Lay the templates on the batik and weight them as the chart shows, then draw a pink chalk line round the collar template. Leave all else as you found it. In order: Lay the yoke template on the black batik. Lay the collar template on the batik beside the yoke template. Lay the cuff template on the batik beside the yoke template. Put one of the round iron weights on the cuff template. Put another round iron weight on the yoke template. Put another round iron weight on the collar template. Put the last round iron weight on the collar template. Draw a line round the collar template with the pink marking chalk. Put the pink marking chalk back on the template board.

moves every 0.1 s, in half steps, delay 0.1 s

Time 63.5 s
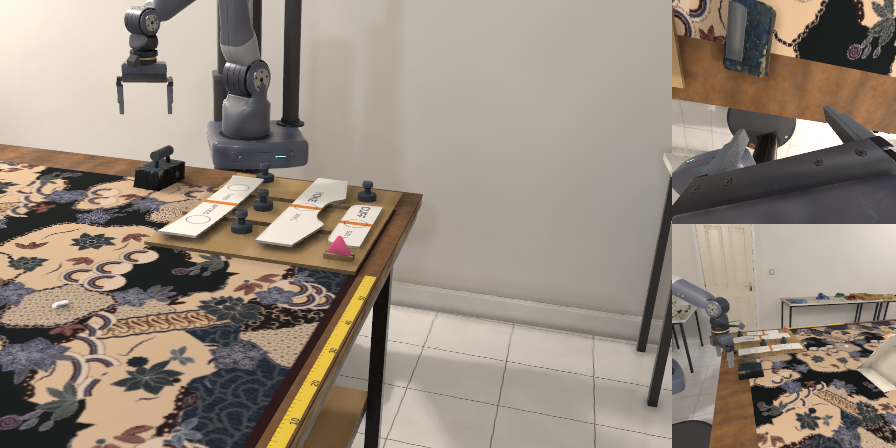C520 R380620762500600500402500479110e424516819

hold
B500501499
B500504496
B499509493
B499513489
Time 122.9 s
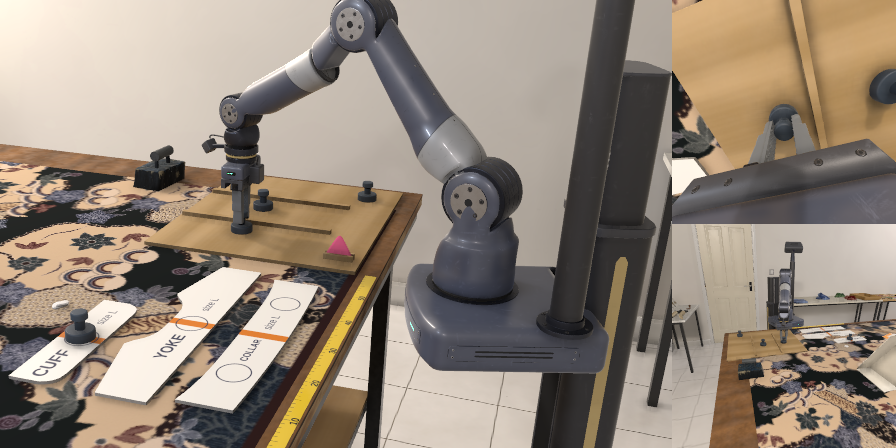C520 R455646645501600500525500597025e513538609

R496458463
R495460426
R493470402
R493484395
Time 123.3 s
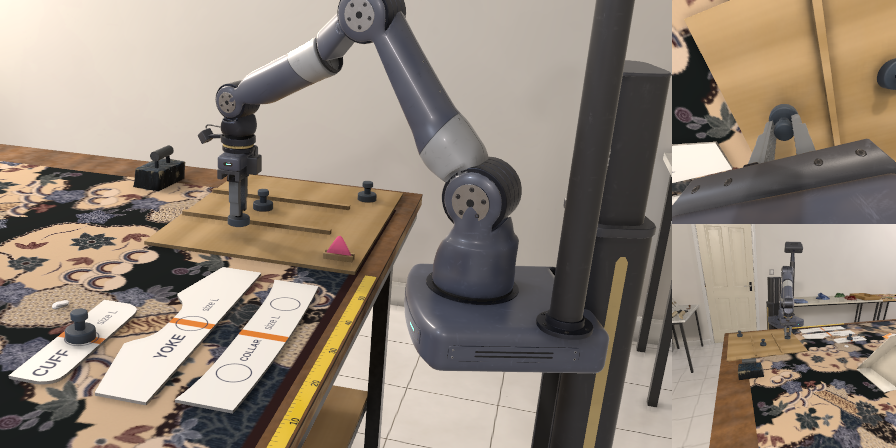C520 R453640628501600500525500597025e516533601

R492492393
R490494392
R492498393
R493498391
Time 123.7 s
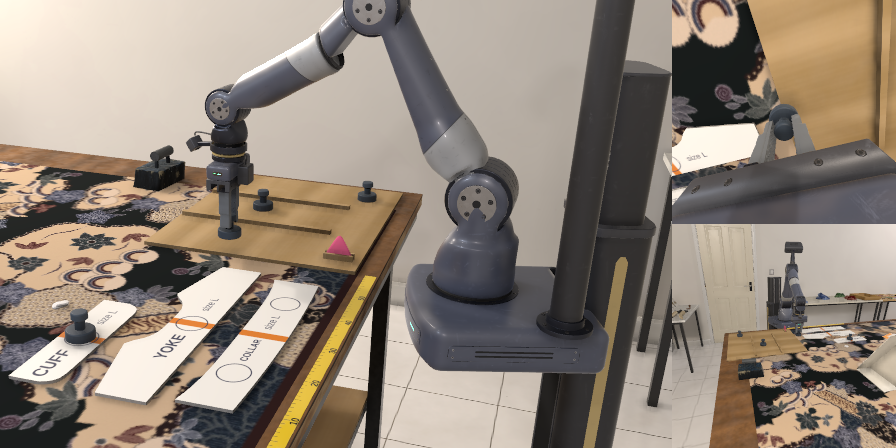C520 R452639608501600500525499597025e517529590

R492498393
R492496393
R492496393
R492498393
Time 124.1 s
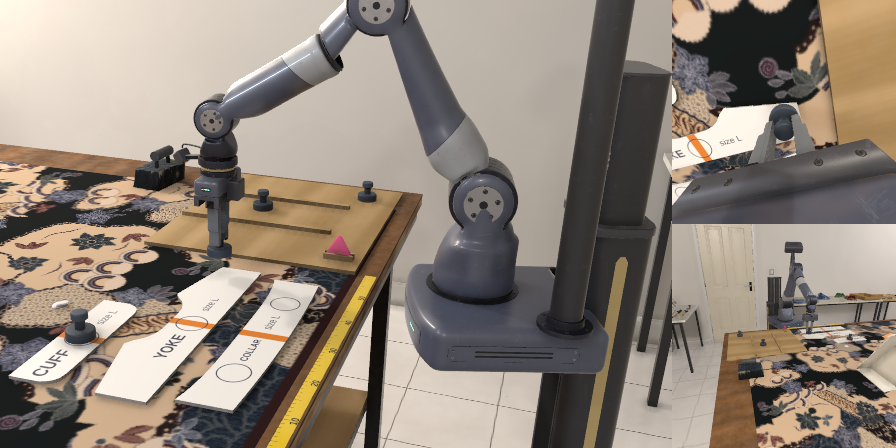C520 R450639584501600501525499597025e517528580

R492498393
R491498390
R491500395
R492502393
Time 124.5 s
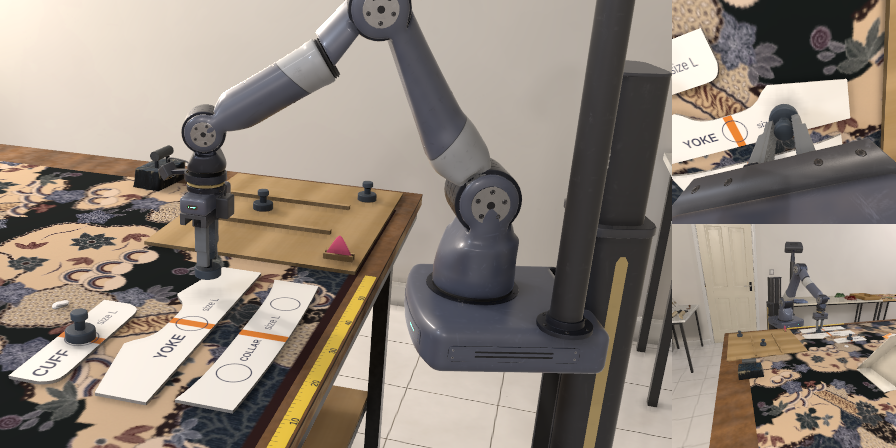C520 R449639561501600501525499597025e516529570

R491510395
R491518401
R495528430
R499532461
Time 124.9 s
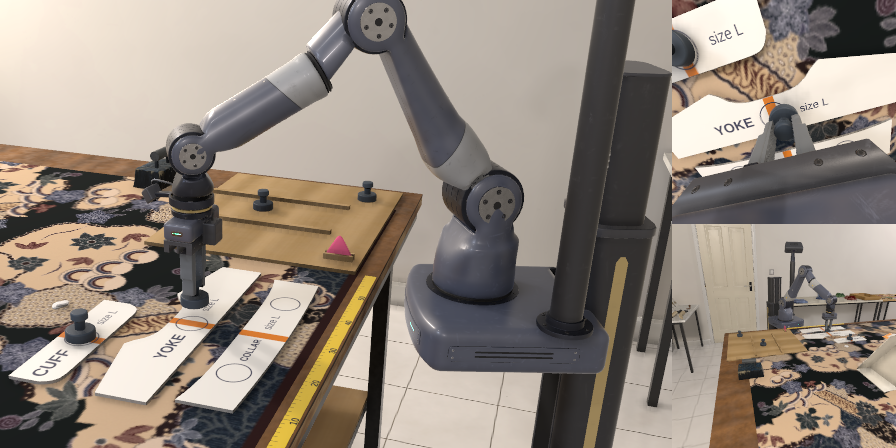C520 R447645540501600501525499597025e512533560

R499526485497500501500
R501516498
hold
hold
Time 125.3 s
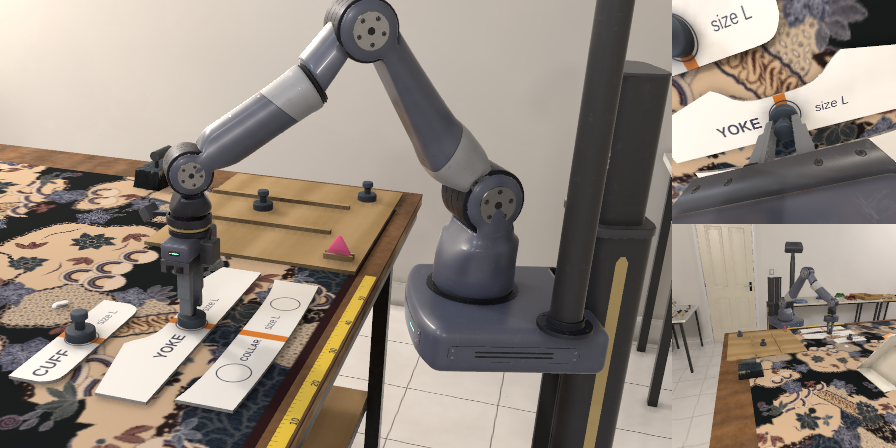C520 R447649539500600500525500597025e510535559

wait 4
R501498503
hold
R501496503
hold
hold
R504500501
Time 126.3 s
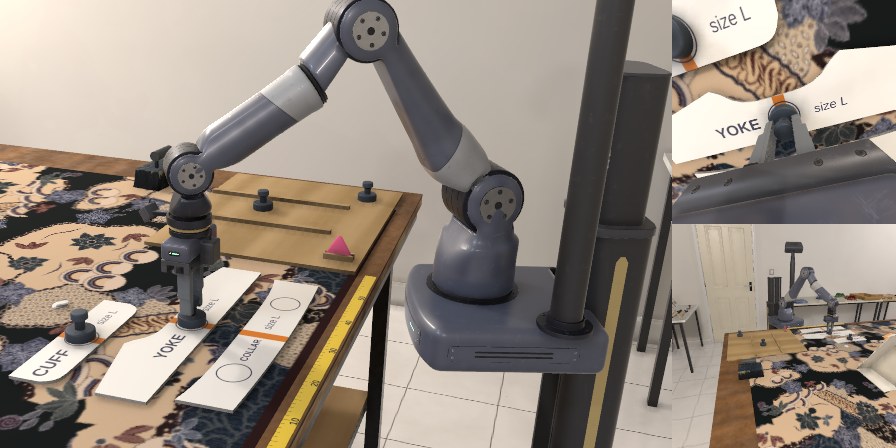C520 R447648539500600500525500597025e510535559

R504504501500500500519
hold
hold
hold
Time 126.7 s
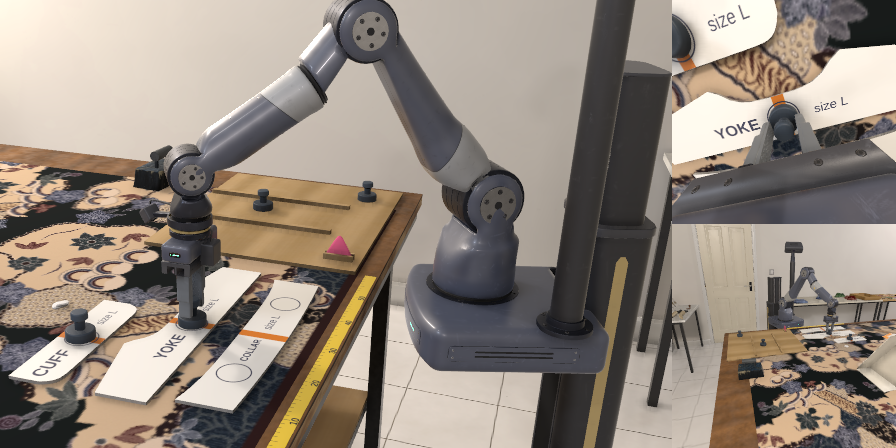C520 R447649539500600500525500597043e509535559

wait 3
R501496503
R501490503
R502476501
R502464505
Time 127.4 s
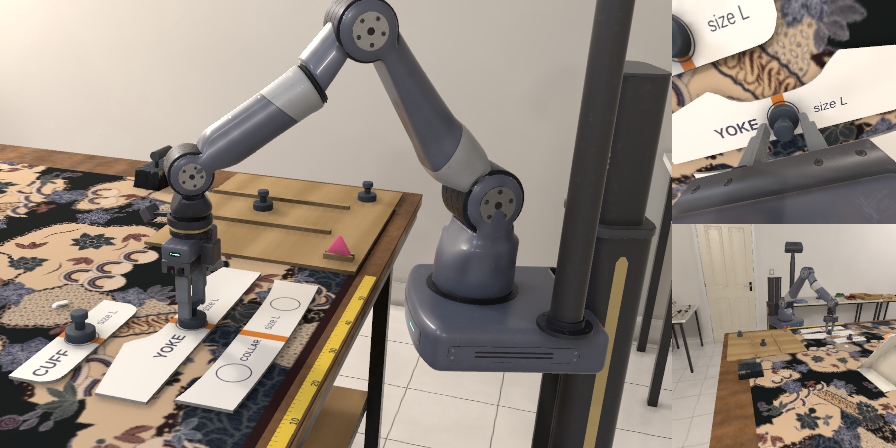C520 R447648539501600500525500597044e511535559

R506456532
R509458563
R512470590
R515484605
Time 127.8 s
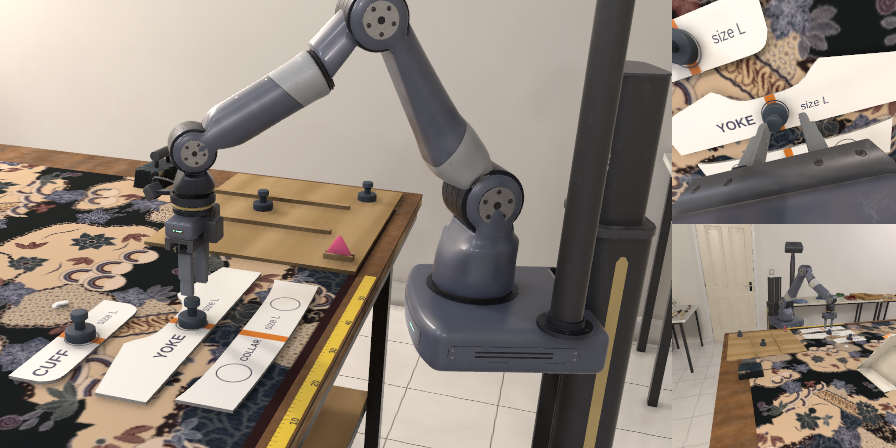C520 R448639551500600500525500597044e516530566

R515492612
R514496614
R515498612
R518498611
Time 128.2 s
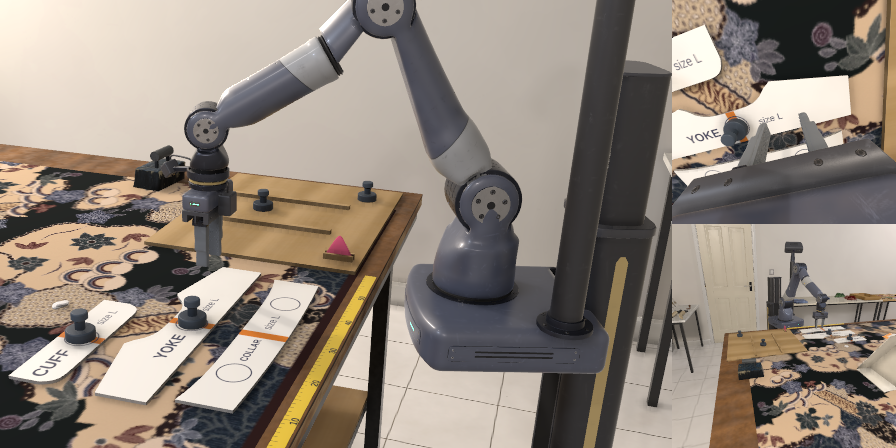C520 R451638575501600499525501597044e518527576

R515498612
R515498612
R515498612
R515498612
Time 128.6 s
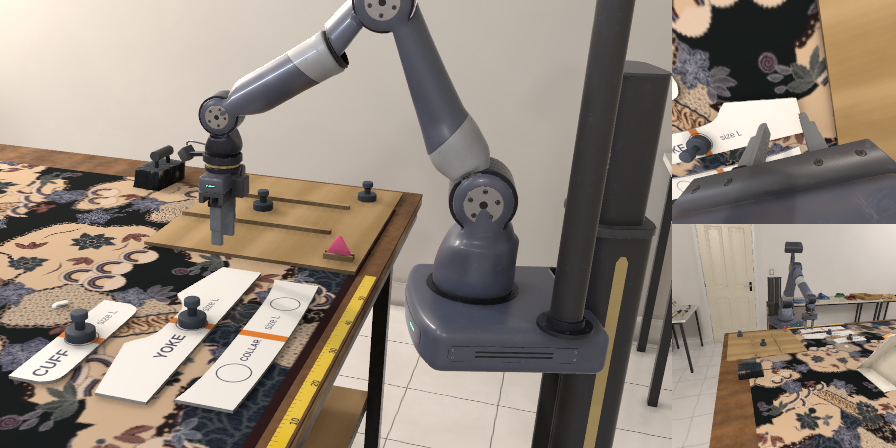C520 R453638596500600499525501597044e520527586

R515498612
R516498610
R516498610
R516498610
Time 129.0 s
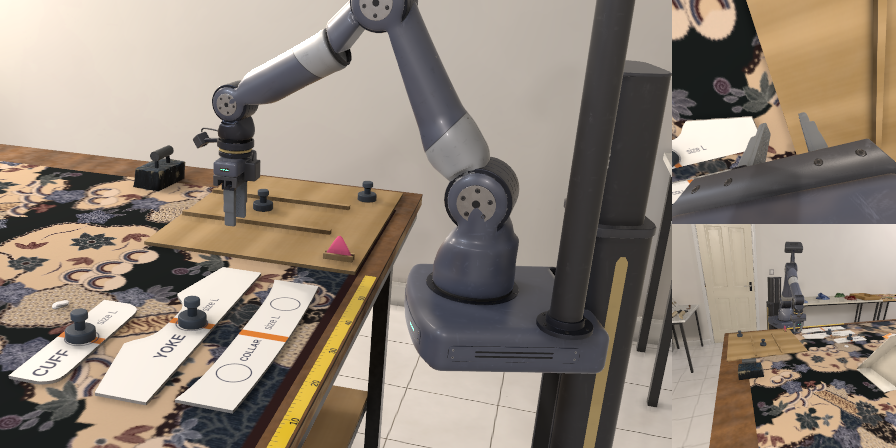C520 R456637623500600499525501597044e520529596

R515498612
R515498612
R514498609
R516498608
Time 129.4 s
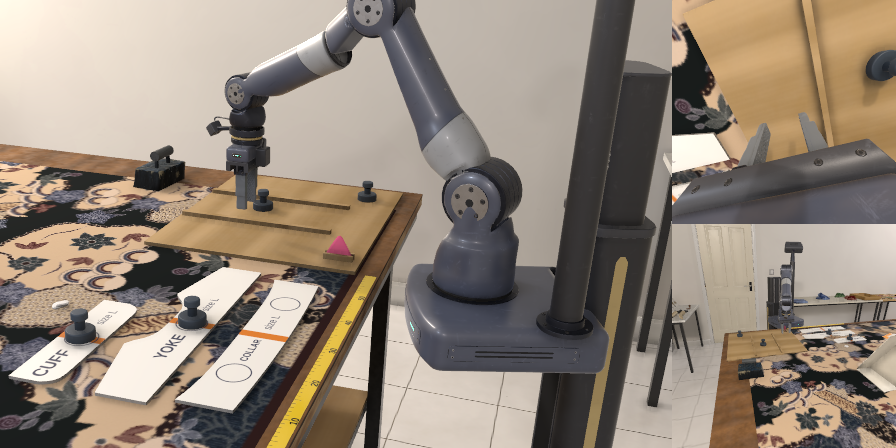C520 R459637647500600499525501597044e519534608

R516498610
R516500610
R515502605
R513506598
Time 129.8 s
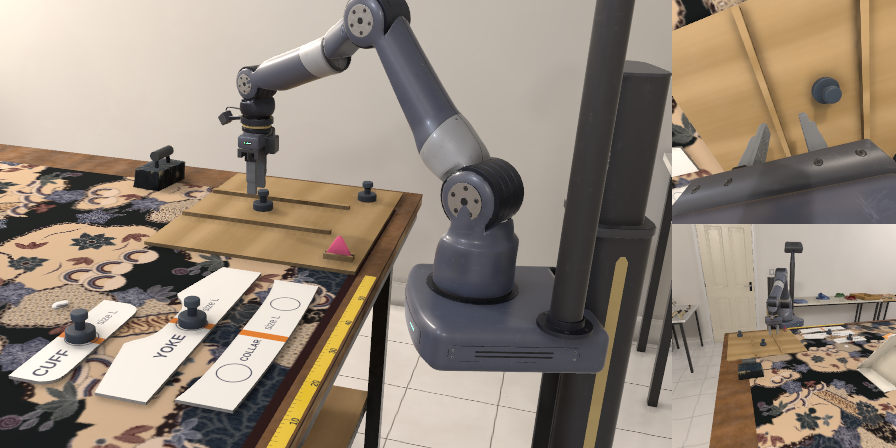C520 R461637668500600499525501597044e518541620

R510510574
R507514545
R503508520
hold
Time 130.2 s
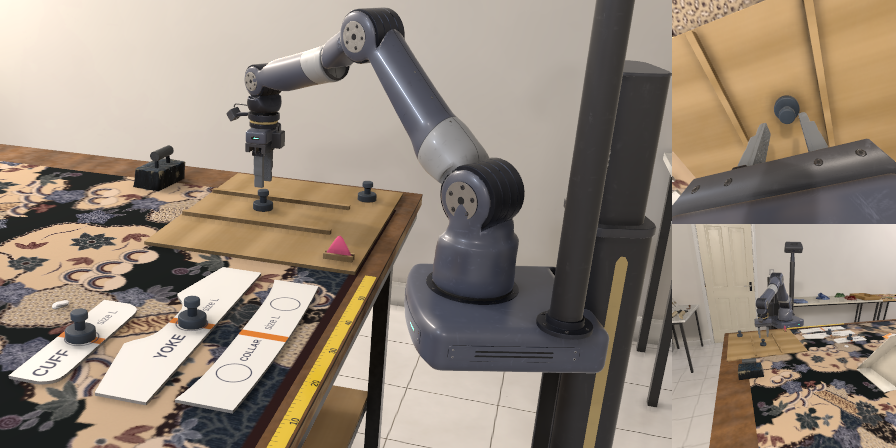C520 R463640682500600499525501597044e517547627

R501498498502500501500
hold
hold
hold
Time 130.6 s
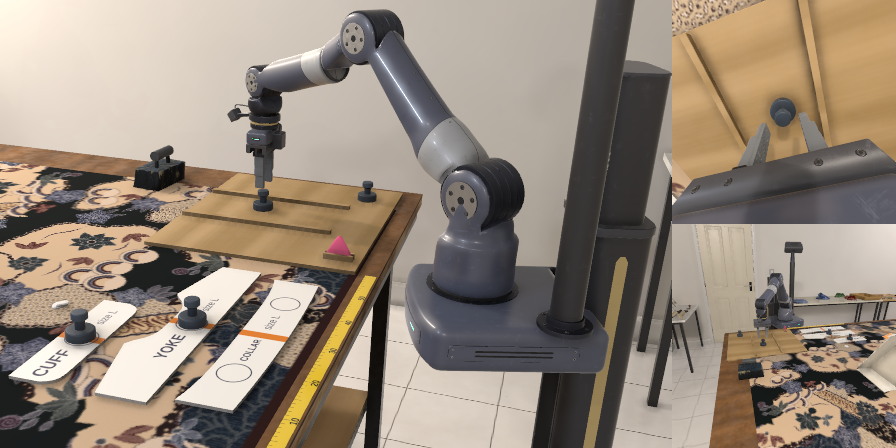C520 R463640682500600500525500597044e517547627

hold
hold
R501500496
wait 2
R501498498
hold
R501508498
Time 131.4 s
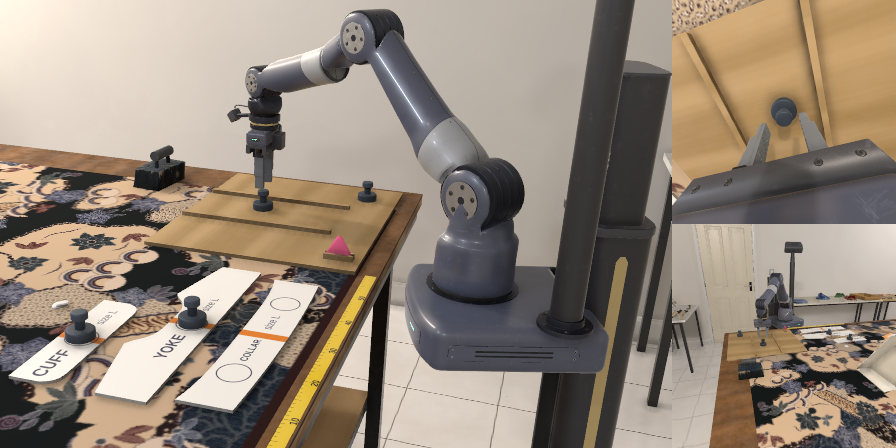C520 R463640682500600500525500597044e517547627

R500526500
R500538500
R500536500
R501526498
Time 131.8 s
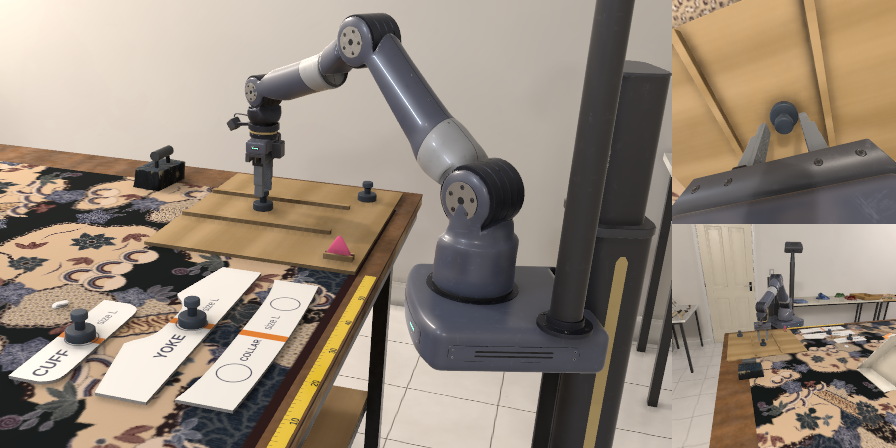C520 R462647682500600499525500597044e516550628

hold
hold
R503498499500500500460
R503498499500500500460
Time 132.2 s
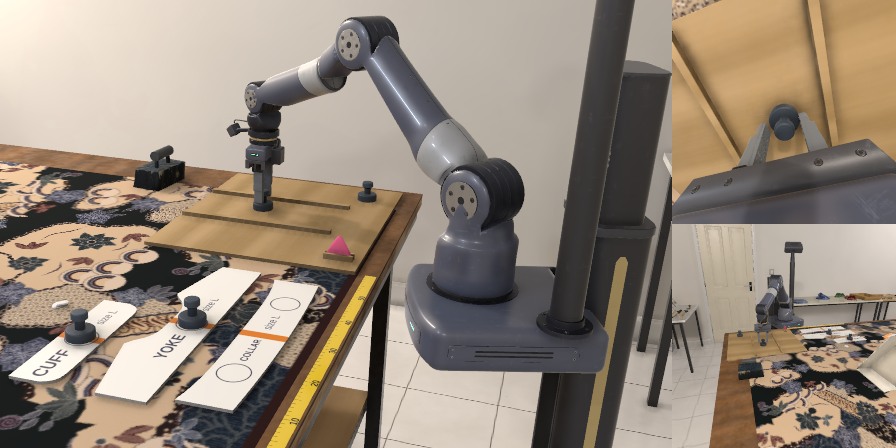C520 R462649682500600500525500597044e515550628

R503498499500500500460
R501498498500500500465
hold
hold
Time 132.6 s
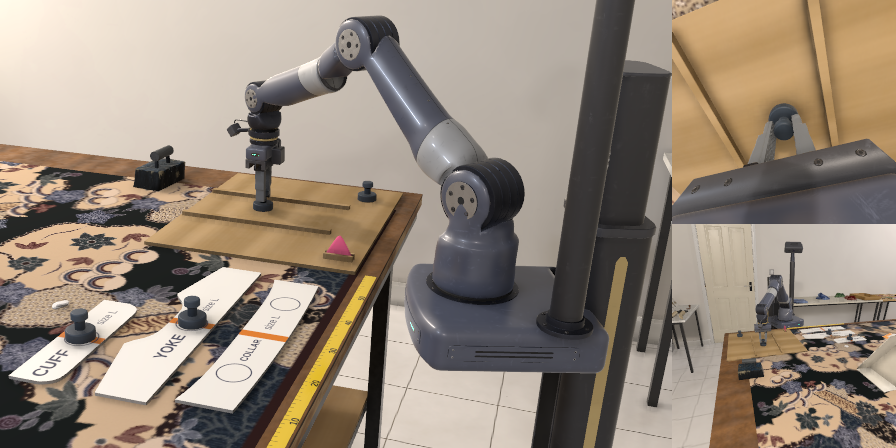C520 R463649682500600500525500597025e515550628

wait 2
R501482498
R500466494
R501456462
R504460425
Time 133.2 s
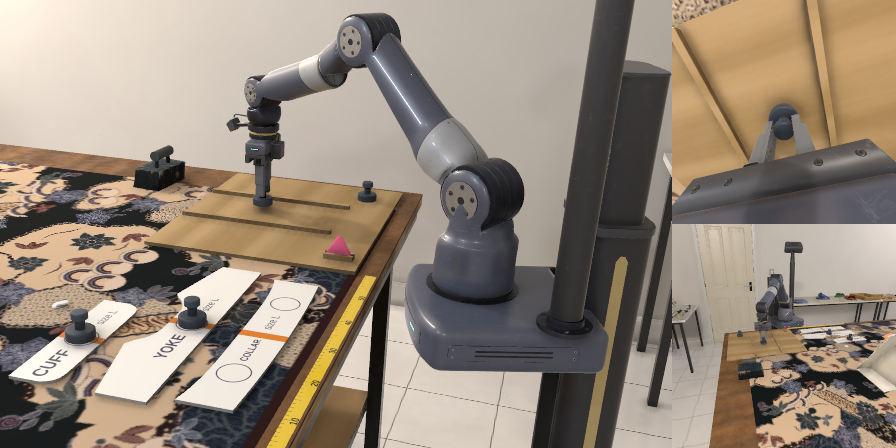C520 R462644679500600499525501597025e517546625

R503468399
R503484391
R503494391
R502496388
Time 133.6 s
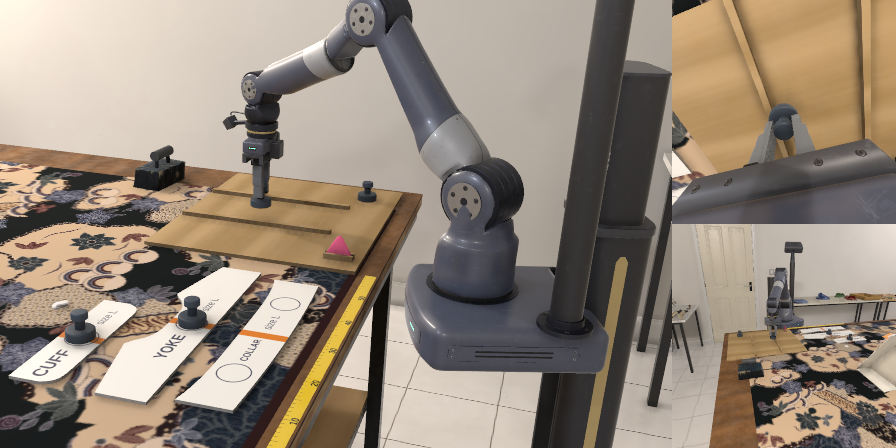C520 R463640656500600500525500597025e520535612

R502496388
R503496391
R503496391
R503498391
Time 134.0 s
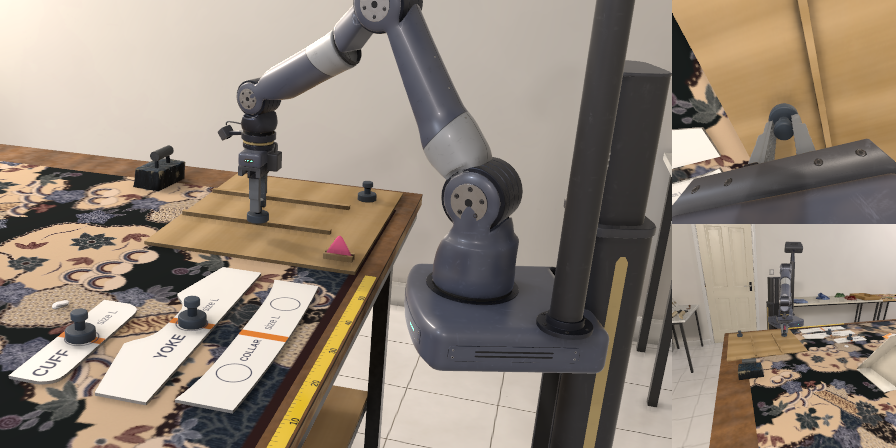C520 R464639632500600500525500597025e523528600

R502498388
R503498391
R503496391
R503496391
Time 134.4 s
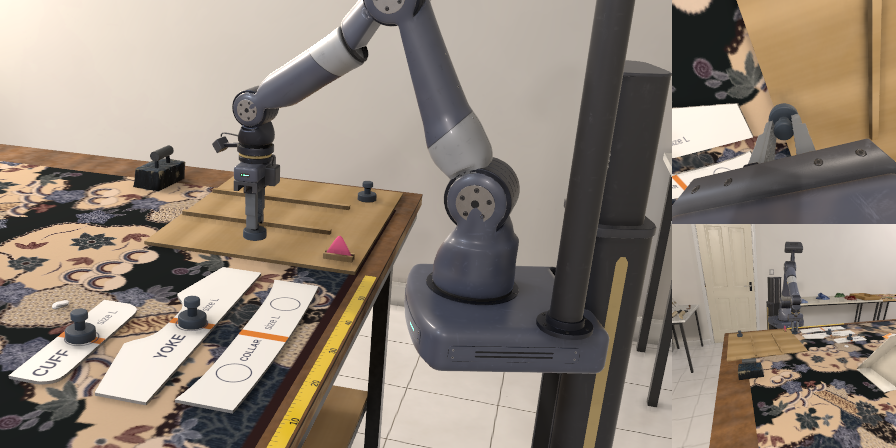C520 R465639609500600500525500597025e526524589

R502498388
R502498388
R503498393
R503498393
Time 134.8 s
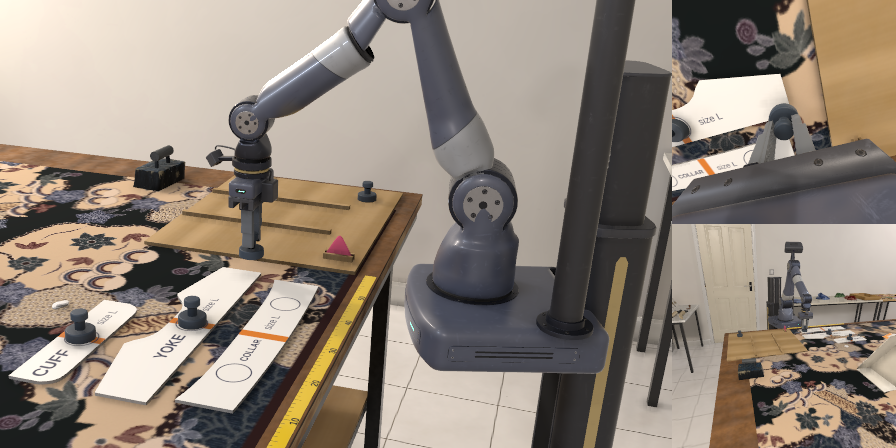C520 R466639584500600500525500597025e528522579

R501498390
R501498392
R501498392
R501498390
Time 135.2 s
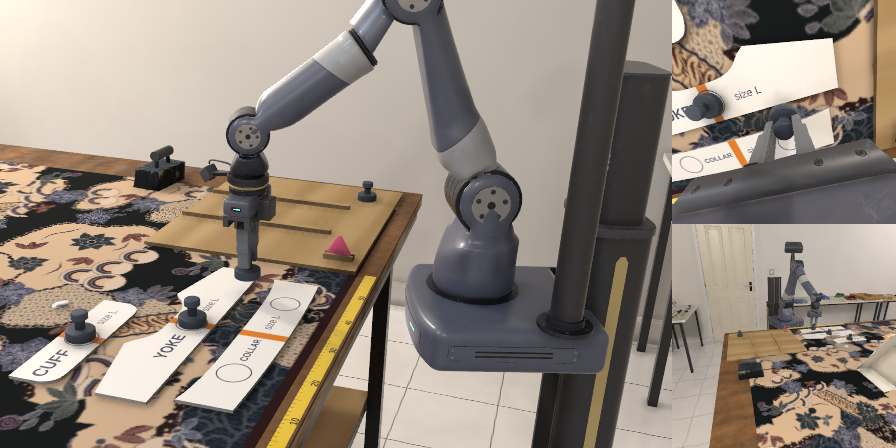C520 R467639561500600500525499597025e528522570

R501496390
R501498392
R501498392
R501498390
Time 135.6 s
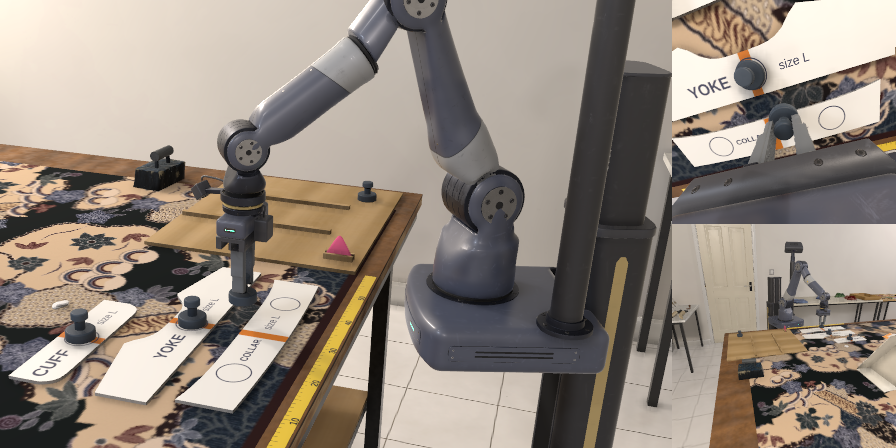C520 R468639534501600501525499597025e527524560

R501498392
R501502390
R503510393
R503518399
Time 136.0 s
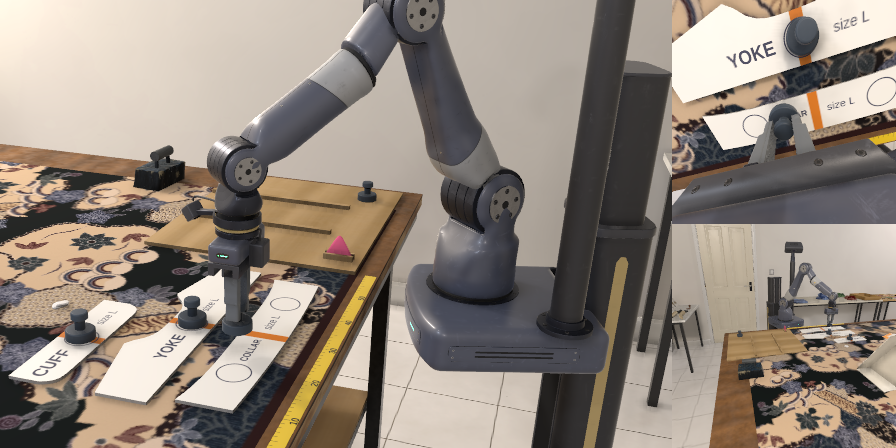C520 R468641510500600501525499597025e524529549

R501528428
R500534460
R501528485
R501516498
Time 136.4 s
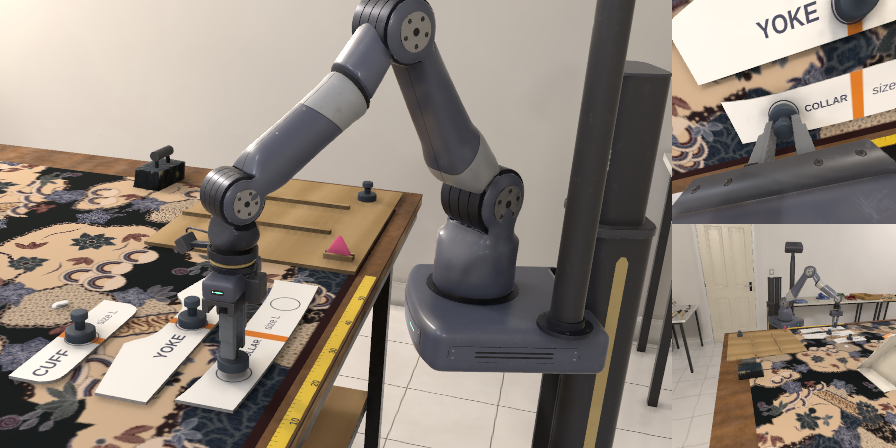C520 R469648502501600500525499597025e520534542

R501504503
hold
R501498503
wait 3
R501496504
hold
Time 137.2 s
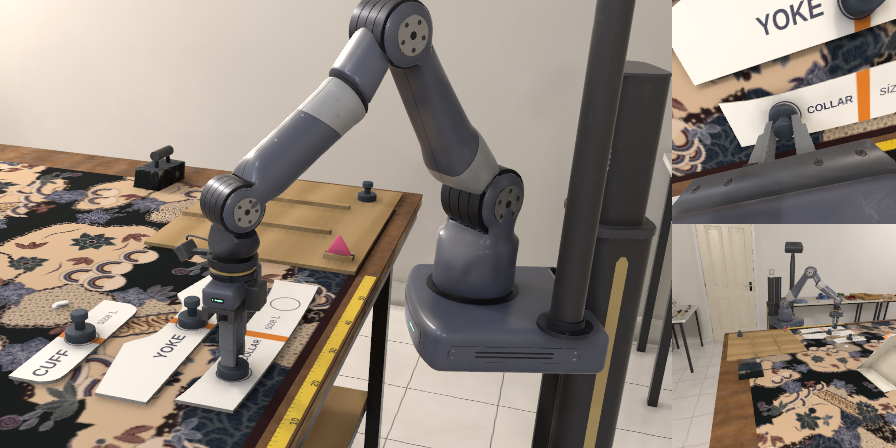C520 R469649502500600500525500597025e520534541

R501496504
hold
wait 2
R504498501
R506502502500500500519
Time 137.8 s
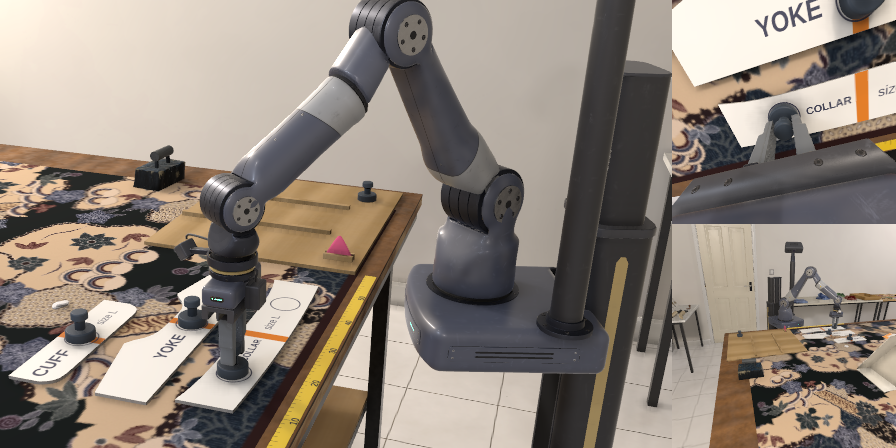C520 R469649502500600500525500597025e520534542

hold
hold
hold
R501498503
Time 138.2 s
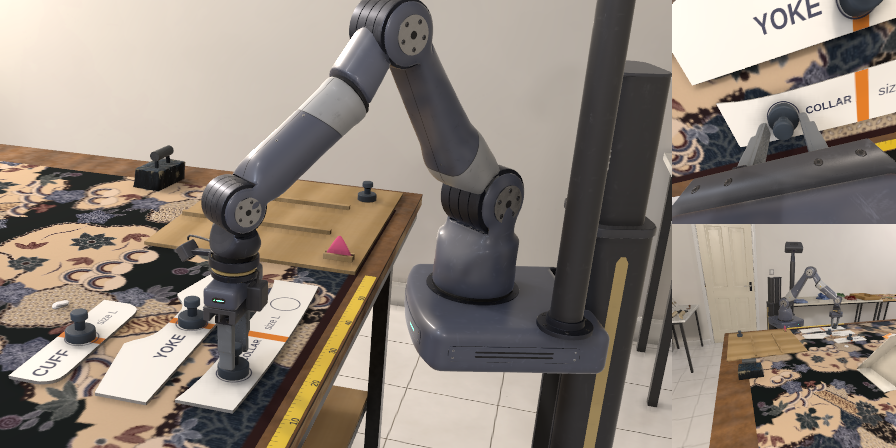C520 R469649502500600500525499597044e520534541

R501496503
R501490503
R501478503
R502466505
R509458529
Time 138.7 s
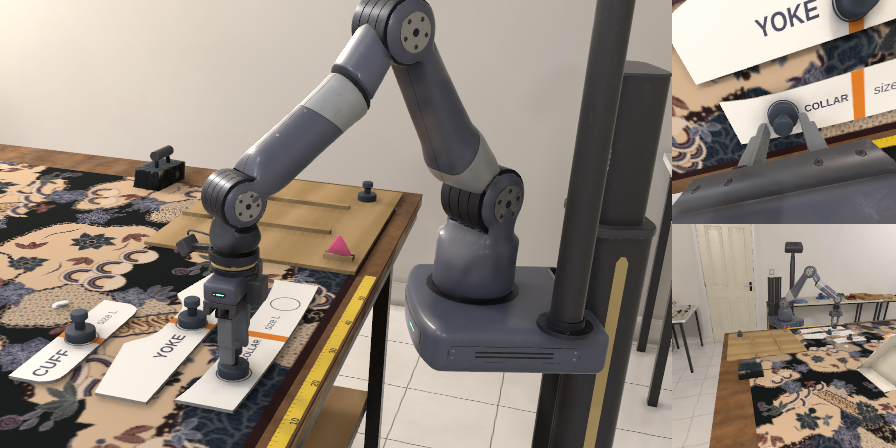C520 R469644503500600500525500597044e522532543

R517456559
R524468585
R530484598
R532494607
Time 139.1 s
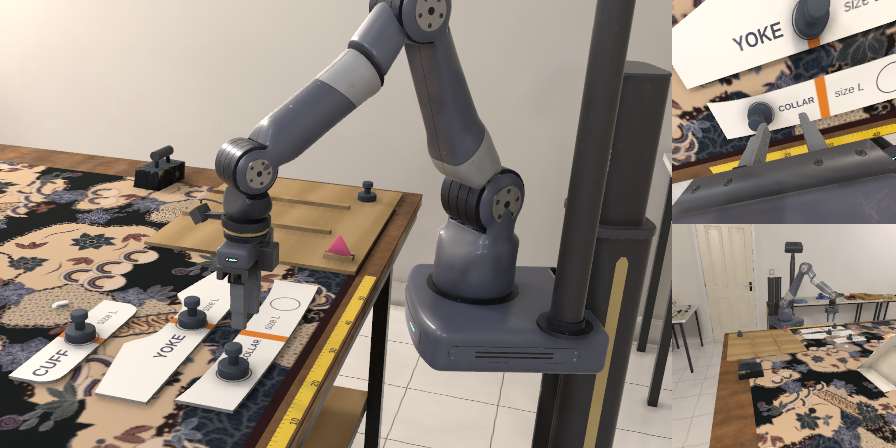C520 R474638522500600500525500597044e529525553

R531496609
R530498606
R530498605
R532498607
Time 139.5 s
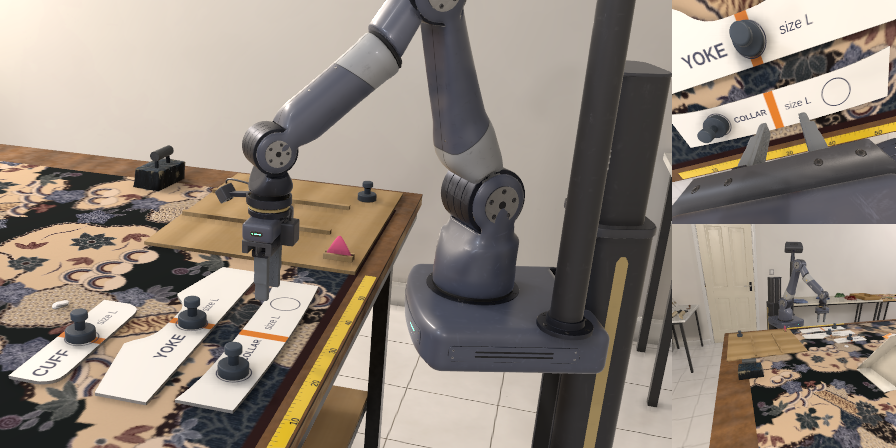C520 R480638545501600500525500597044e536520564

R532498607
R530498605
R532498607
R530500606
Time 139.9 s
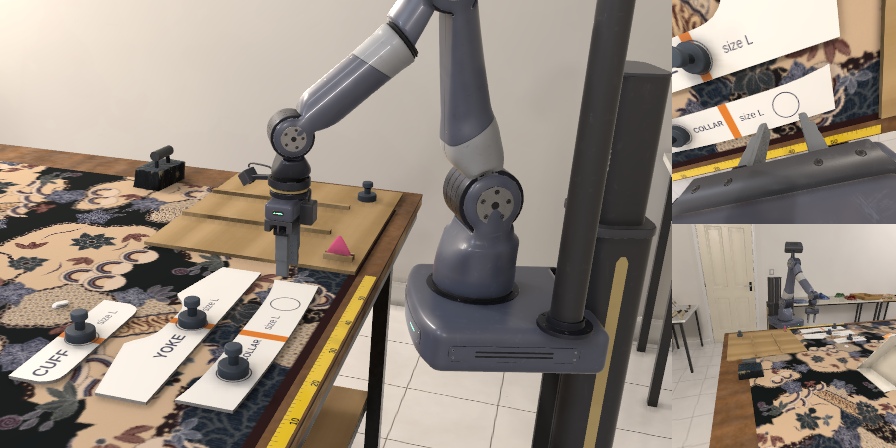C520 R487637568500600499525501597044e543517573

R530500606
R530498605
R530498606
R530498606
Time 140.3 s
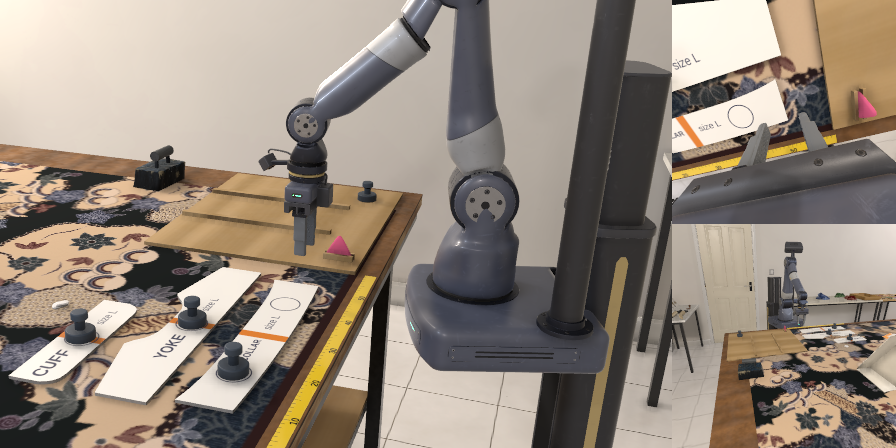C520 R492637587500600499525501597044e548516579

R529498608
R529498608
R527498608
R528498606
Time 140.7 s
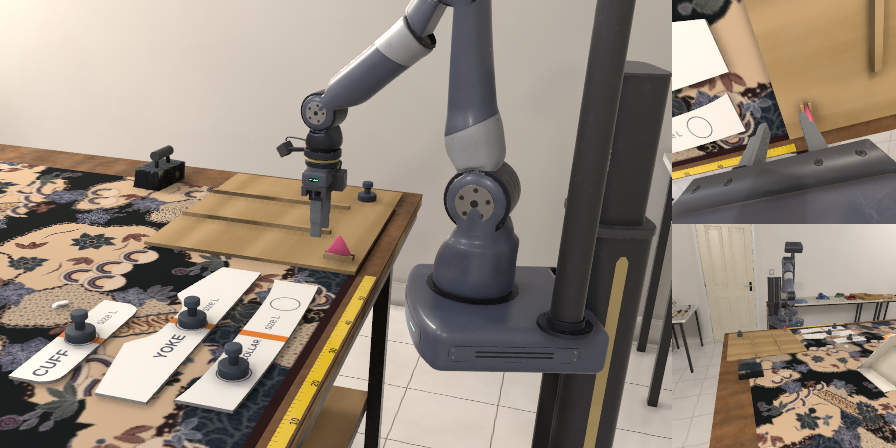C520 R498637610500600499525501597044e549516585

R529498608
R530500606
R531500609
R529498608
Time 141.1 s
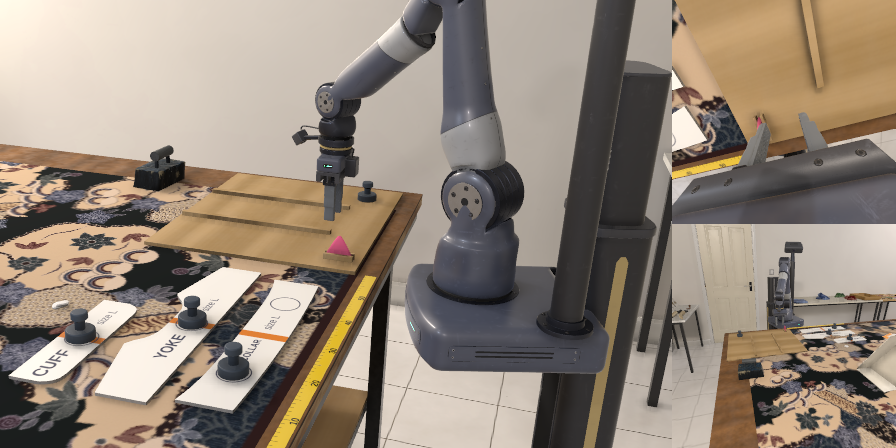C520 R504637633500600499525501597044e548517593

R529498608
R529498608
R529500608
R529500608
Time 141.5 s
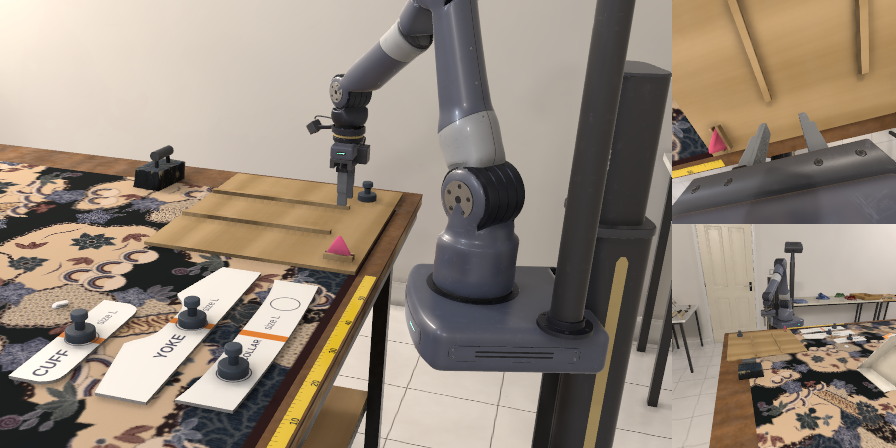C520 R510637656500600499525501597044e546521605

R529498608
R528498606
R528500604
R530500605
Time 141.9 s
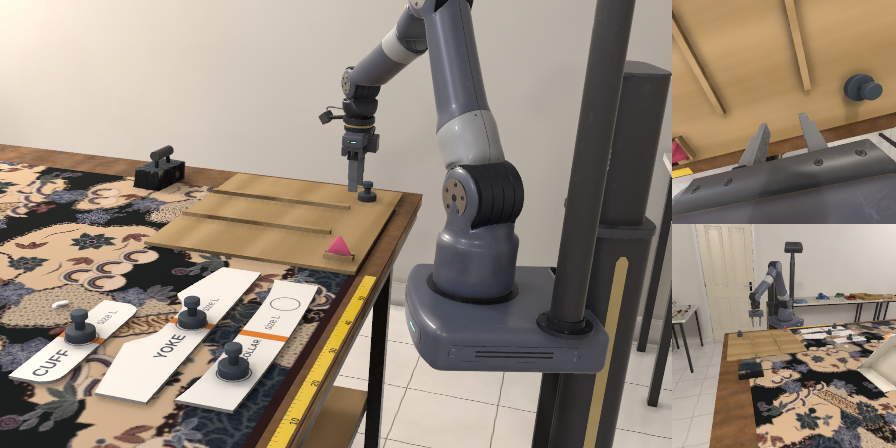C520 R516637679500600499525501597044e546527618

R531500603
R529504602
R525508594
R520512569
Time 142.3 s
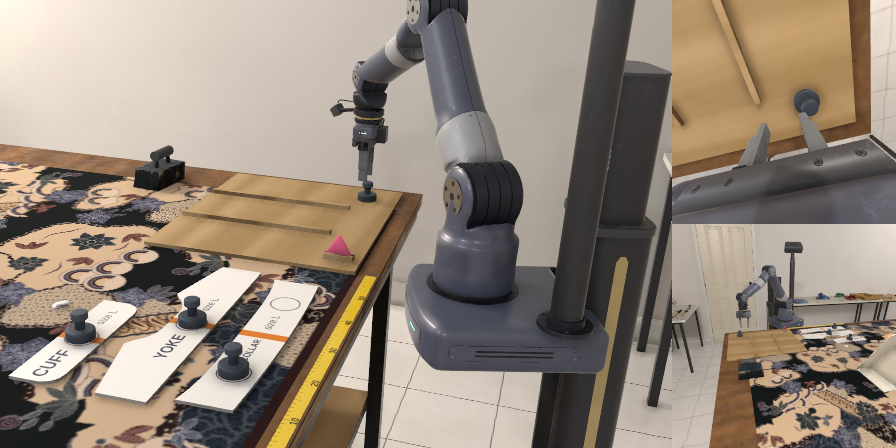C520 R522638701500600499525501597044e546536632

R512512543
R506506519
hold
hold
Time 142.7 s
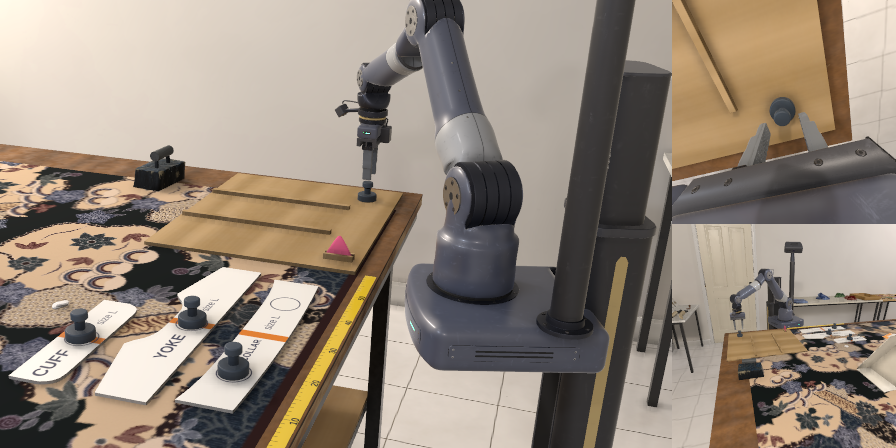C520 R523640707500600499525501597044e547540637

hold
hold
R499500497
R498500495
hold
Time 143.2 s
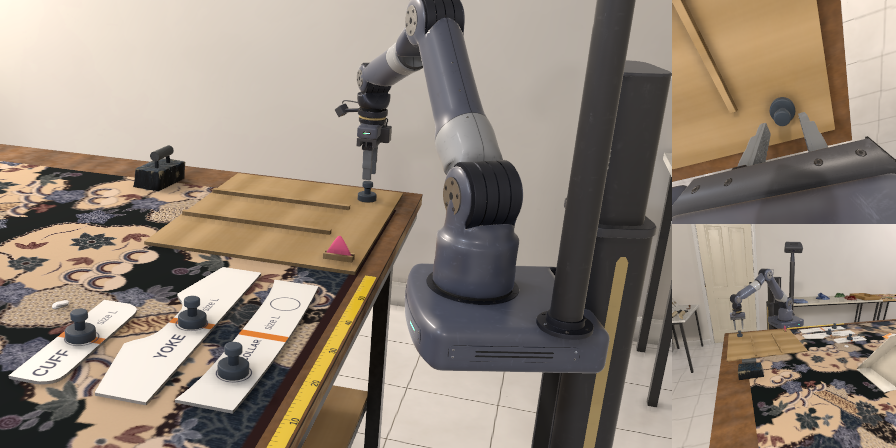C520 R523640707500600499525500597044e547539636

R499498496
hold
hold
R501518498
R501536498
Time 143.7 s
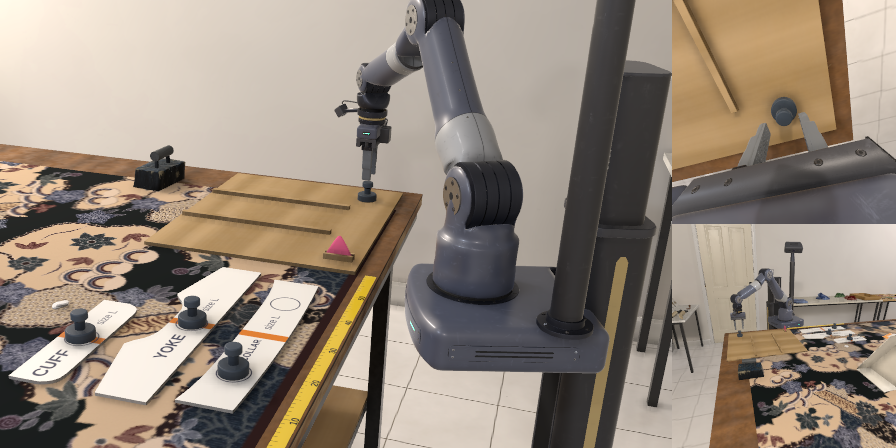C520 R523641706500600500525500597044e546540636

R499542497
R498532499
R500516500
R501506498
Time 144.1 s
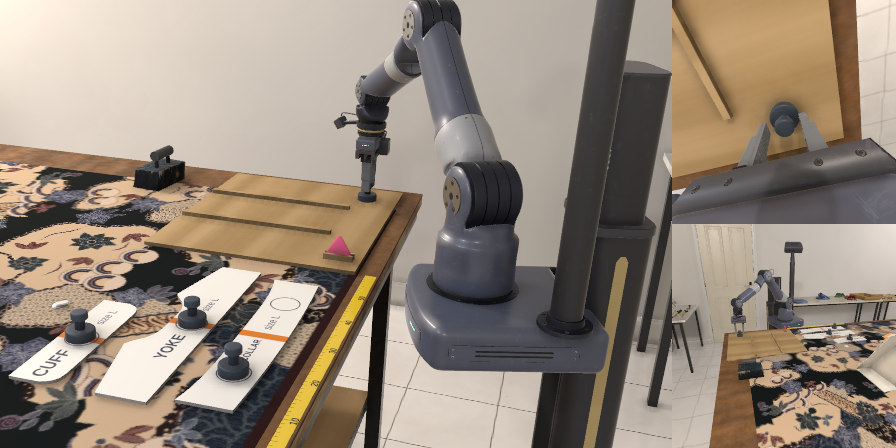C520 R523648706500600499525501597044e546542639

R501500498
R501498498500500500460
R501498498500500500460
R501498498500500500460
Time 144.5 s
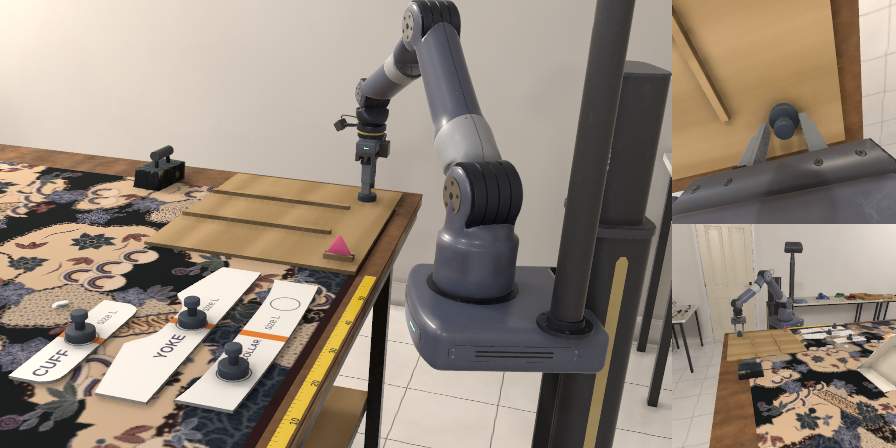C520 R523648706500600499525501597033e546542639

R498498499500500500467
hold
hold
R501500498
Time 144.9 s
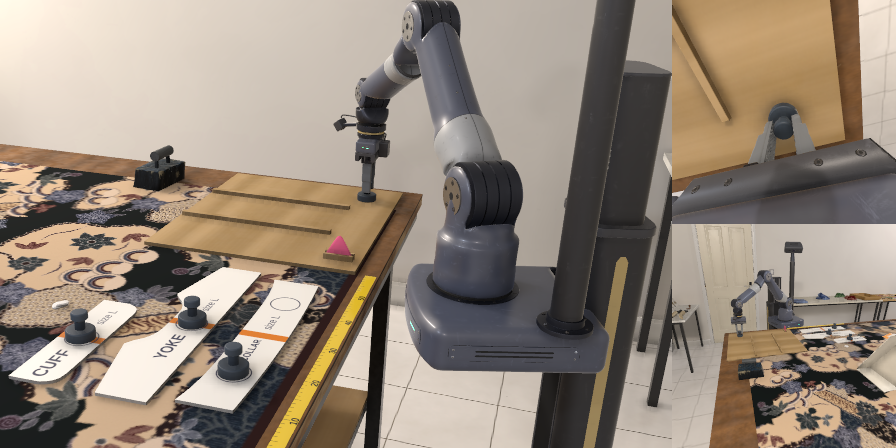C520 R523648706500600499525501597025e545542639

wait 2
R501482498
R498466493
R484456467
R467456437
